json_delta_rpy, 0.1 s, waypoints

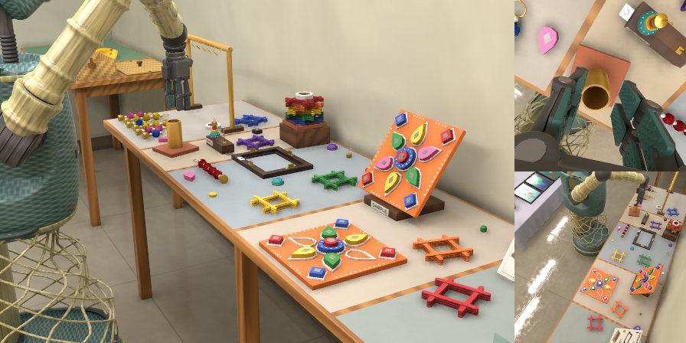R 512 222 959, 0 -1 -100, 59 -80 1, 40. Base. Camera 504 -1968 1487, 11 93 -34, 99 -13 -3

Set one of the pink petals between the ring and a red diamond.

{"arm": {"position": {"x": -27.5, "y": 72.3, "z": -37.6}, "rotation": {"roll": 0.4, "pitch": 0.1, "yaw": -4.3}}, "base": {"forward": -0.1, "left": 0.0, "turn_left": 0.0}}
